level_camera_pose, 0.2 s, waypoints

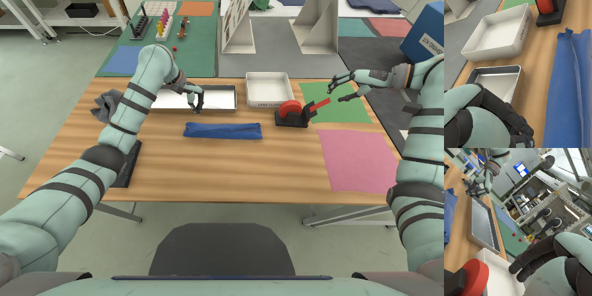R 349 350 399, -31 92 24, -79 -39 47, 30, tips 12 18 104, 18 61 105, 3 61 106. L -90 440 418, 1 95 -30, -70 -21 -68, 0, tips 13 -35 104, 18 -43 105, 4 -41 105. Base. Head 0 52. Camera 1348, 0 86 51, 100 0 0
R587588350469592524421461547030t500500500i500500500m500500500 L478610355501595470430479432000t500500500i500500500m500500500 B500500500 E500500

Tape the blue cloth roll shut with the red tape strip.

R590589350465589529418456537030 L479610354501595470424481438000t501497499i500502499m500501500
